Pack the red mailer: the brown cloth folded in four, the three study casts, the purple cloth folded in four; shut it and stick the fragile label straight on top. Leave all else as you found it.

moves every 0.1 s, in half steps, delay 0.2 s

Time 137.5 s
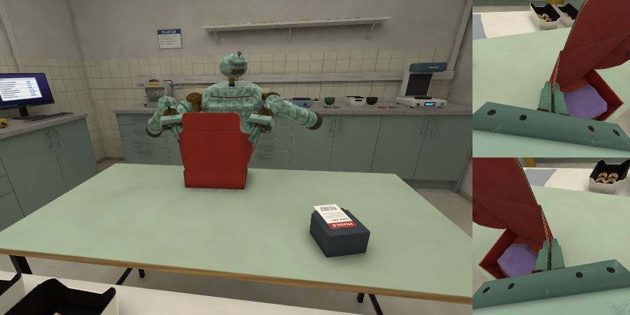C520 R441566493535561429410499456003e382573577 L514567483448562441425501566003e601559549

R517506517490536499500 L488506519492464503500
R519506516490534499500 L488508519490464505500
R519508516490534499500 L488510519488466505500
R517508515488534499500 L488510519491466507500
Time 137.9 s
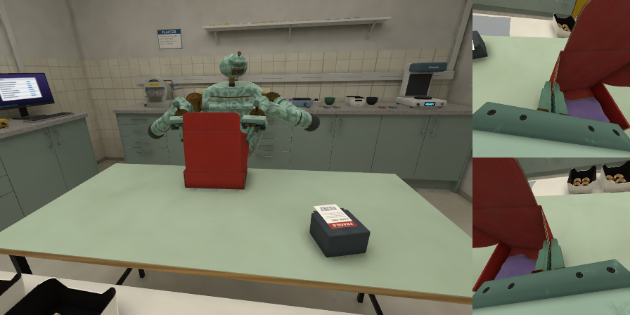C520 R444567496514556418402498482003e385575575 L511567487465556425410502544003e597560546

R517510515488534497500 L487512517491466507500
R517512515488534495500 L487512517489466507500
R517514515486532497500 L489514519487468507500
R517516517484528497500 L489516519485472507500
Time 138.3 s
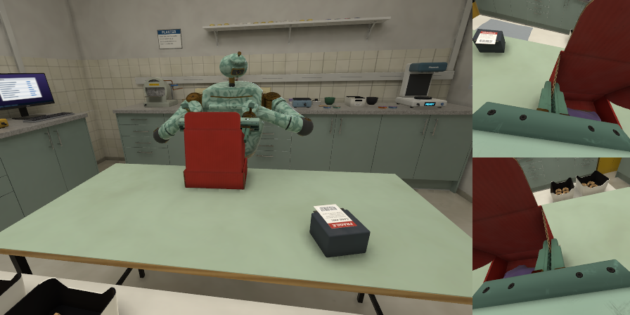C520 R447568500493547412400500507003e393581572 L509569491483547414402501520003e588565542

R514520523476518500500 L494522525479480508500e470540506
R510526527470508502500 L498528530472490506500e495534514
R509532531468502505500 L501532532466496505500e512530519
R508534529466500507500 L502536530464500505500e516526519
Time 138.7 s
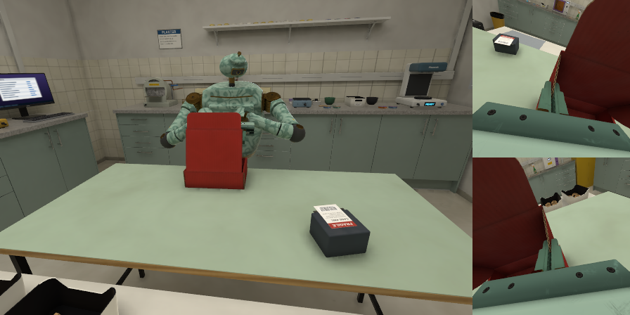C520 R449571504478532408403504525003e402589572 L508572496496532405400496502004e579574542

R508538527464498507500 L504538528464500505500e516524519
R506540526464498507500 L504540526466500505500e509524517
R506542524466498507500 L502542522466500505500e503522516
R506542522466498507500 L502542520466500503500
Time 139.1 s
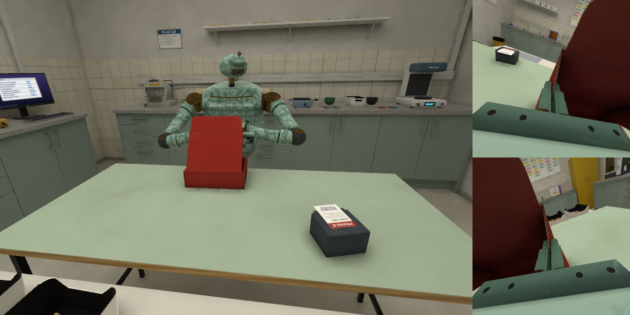C520 R450578510476505403403508524003e396591579 L509578503497506400400492503004e581580546

R505536516472498506500 L501536514472500502500
R503528512482498505500 L501528510480500502500
R502514506490500505500 L500516506490500501500
hold
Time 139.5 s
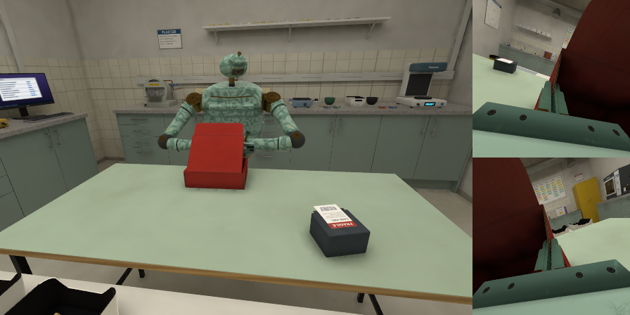C520 R451585514477484404403510522004e394594584 L509585506497484401401490505004e581585549

L500504500500500498500
hold
hold
R502502498502500502537 L500502500502500498497
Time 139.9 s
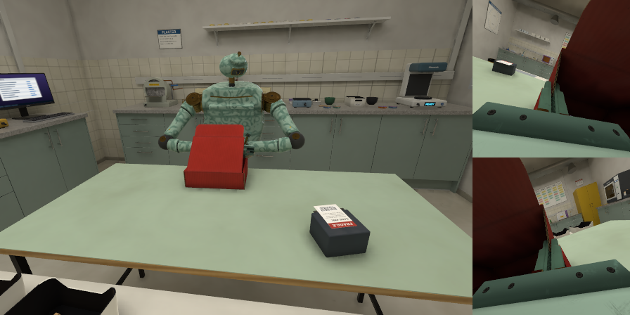C520 R451586515477479405403510521003e394595584 L509587507497479402401490506004e581586550

hold
hold
L500502500500500500504
R500502502
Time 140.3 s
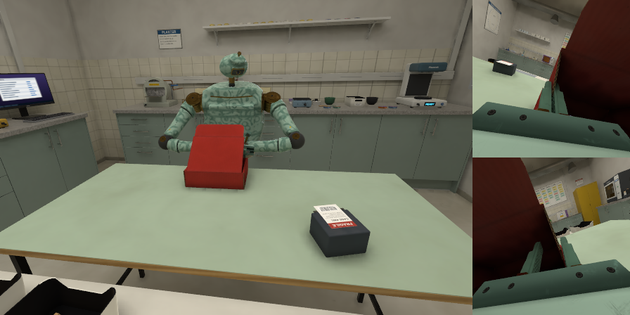C520 R452586515477479405403510521040e394595584 L509587507497479402401491505003e581586550

R503504516
R507508534
R512512553e504518520
R511514565e504520526
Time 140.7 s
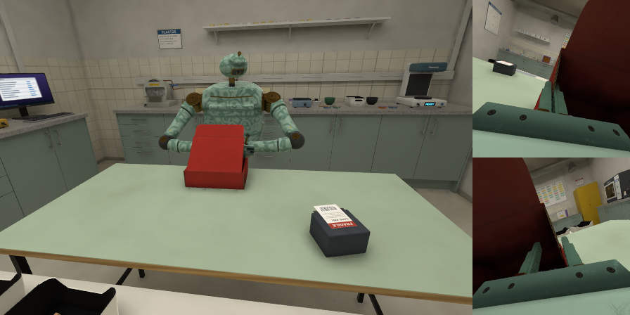C520 R452587517477480405403509521040e394595585 L509587507497479402401491505003e581586550

R495512561502504502500
R468510545506508504500
R433508519511512507500
R407504495517512507500e436464529
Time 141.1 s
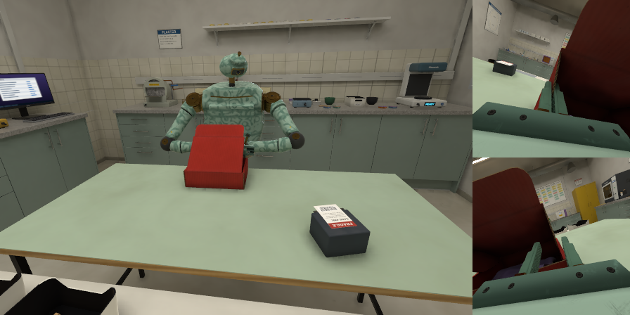C520 R452590529476481405403508523040e394599591 L509587507497479402401491505003e581586550

R409500465524508504500e435446511
R423496440532504499500e446438496
R434494425536502495500e455434488
R439492421538498493500e459432483
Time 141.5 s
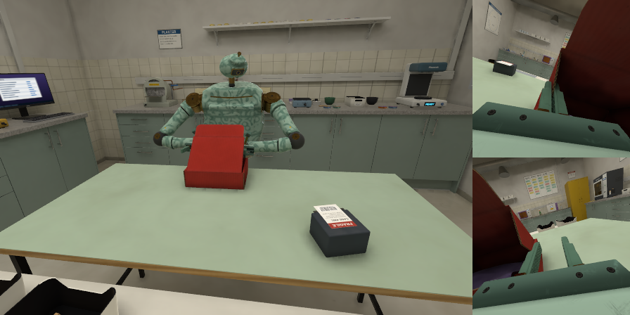C520 R434590526470494405405500530040e383593596 L509587507497479402401491505003e581586550

R446490422538496495500e464432481
R456486429538492497500e470434482
R479476443534486499500e478438480
R503466460530480502500e486442479
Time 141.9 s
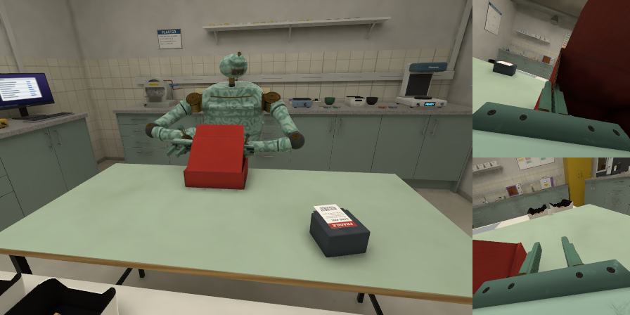C520 R423589511471518406404496529040e374578593 L509587507497479402401491505003e581586550

R518460468530476504500
R522460474530474504500
R522460476528474504500
R522460476528474504500
